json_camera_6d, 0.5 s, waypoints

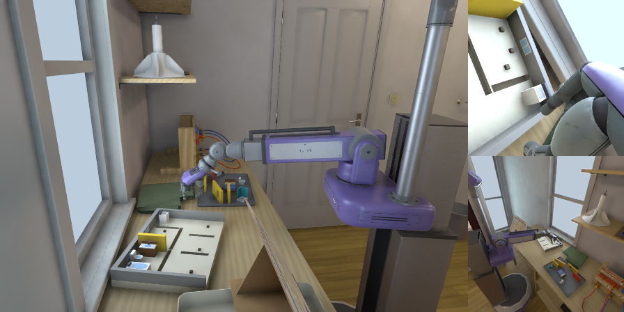R -180 166 1210, -11 84 53, -93 9 -35, 19, tips 15 20 122, 16 71 123, 6 36 87, -9 31 78, -18 32 70. Base. Camera 1471, 1 -95 -30
{"arm": {"position": [-0.180, 0.166, 1.210], "rotation": [0.342, 0.531, -0.775, -0.933, 0.093, -0.348], "gripper": 0.019, "thumb": [0.015, 0.020, 0.122], "index": [0.016, 0.071, 0.123], "middle": [0.006, 0.036, 0.087], "ring": [-0.009, 0.031, 0.078], "little": [-0.018, 0.032, 0.070]}, "base": [0.000, 0.000, 0.000]}

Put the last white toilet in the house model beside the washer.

{"arm": {"position": [-0.093, 0.107, 1.384], "rotation": [0.713, 0.456, -0.532, -0.669, 0.219, -0.710], "gripper": 0.017, "thumb": [0.015, 0.022, 0.122], "index": [0.015, 0.073, 0.123], "middle": [0.006, 0.037, 0.088], "ring": [-0.009, 0.031, 0.079], "little": [-0.018, 0.032, 0.071]}, "base": [0.000, 0.000, 0.000]}
